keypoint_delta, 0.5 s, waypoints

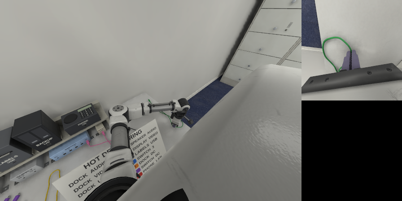R 176 647 423, -7 100 3, -47 0 -88, 4. Base. Head -40 43. Camera 674, 0 68 73, 100 0 0

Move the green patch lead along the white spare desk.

R505515495499499495503500503 B500500500 E501500
